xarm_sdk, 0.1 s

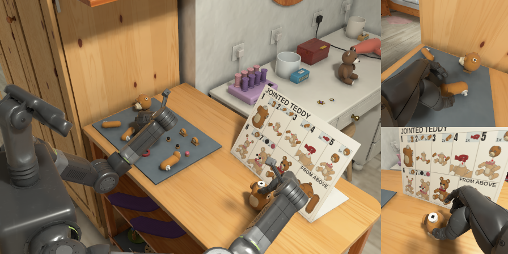R 696 -115 111, -11 66 -74, 99 17 0, 47, tips 15 4 124, 15 89 126, 6 44 74, -10 41 66, -21 39 59. L 552 463 60, 48 52 -70, 74 -68 0, 49, tips 15 -15 124, 24 -79 125, 6 -79 125, -10 -40 66, -21 -39 60. Base. Camera 27 -764 1028, 40 69 -61, 86 -51 -1
right.set_servo_cartesian([696.4, -114.5, 111.2, 179.8, -42.0, 99.9])
right.set_gripper_position(419)
right.move_thumb(15.3, 4.1, 124.2)
right.move_index(15.1, 89.3, 125.6)
right.move_middle(6.1, 43.7, 74.5)
right.move_ring(-9.6, 40.5, 66.4)
right.move_little(-21.5, 39.1, 59.3)
left.set_servo_cartesian([551.9, 462.8, 59.9, -180.0, -45.2, 47.4])
left.set_gripper_position(432)
left.move_thumb(15.1, -14.9, 124.4)
left.move_index(23.7, -78.5, 125.4)
left.move_middle(6.0, -78.9, 125.3)
left.move_ring(-9.8, -40.1, 66.2)
left.move_little(-21.5, -39.1, 59.7)
base.move(0.0, 0.0, 0.0)

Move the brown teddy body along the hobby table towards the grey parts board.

right.set_servo_cartesian([695.3, -109.6, 106.0, 179.8, -42.0, 99.9])
right.move_thumb(15.3, 4.0, 124.2)
right.move_index(15.2, 89.5, 125.6)
right.move_middle(6.1, 42.9, 74.0)
right.move_ring(-9.7, 40.6, 66.5)
right.move_little(-21.3, 39.1, 59.2)
left.set_servo_cartesian([551.9, 462.8, 60.0, -180.0, -45.2, 47.4])
left.set_gripper_position(430)
left.move_thumb(15.2, -14.7, 124.4)
left.move_index(23.8, -78.0, 125.6)
left.move_middle(6.0, -79.1, 125.3)
left.move_ring(-9.9, -40.2, 66.5)
left.move_little(-21.2, -39.0, 60.4)
base.move(0.0, 0.1, 0.0)
